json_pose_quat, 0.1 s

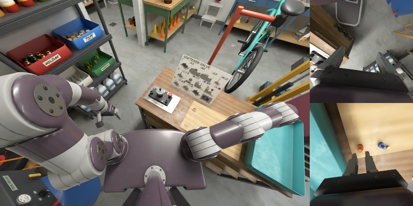R 217 -702 83, 0 2 -100, 57 82 1, 25. L 235 246 281, 0 0 -100, 0 100 0, 94. Base. Camera 5 -5 855, 48 -1 -88, -3 -100 0
{"right": {"position": [0.217, -0.702, 0.083], "rotation": [0.000, -0.296, -0.955, -0.008], "gripper": 0.025}, "left": {"position": [0.235, 0.246, 0.281], "rotation": [0.000, 0.000, 1.000, 0.000], "gripper": 0.094}, "base": [0.000, 0.000, 0.000]}

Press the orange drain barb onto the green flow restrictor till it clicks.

{"right": {"position": [0.216, -0.704, 0.072], "rotation": [0.000, -0.296, -0.955, -0.003]}}
